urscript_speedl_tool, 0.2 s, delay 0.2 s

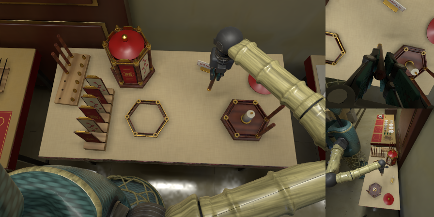R 204 943 495, -1 100 1, 99 1 -12, 13. Base. Camera 1252, -1 94 34, 100 1 0

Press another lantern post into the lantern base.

speedl(in_tool([0.005, 0.224, 0.001, 0.00, 0.00, 0.00]), a=5)
rq_move(255)
set_base([0.000, 0.000, 0.00])
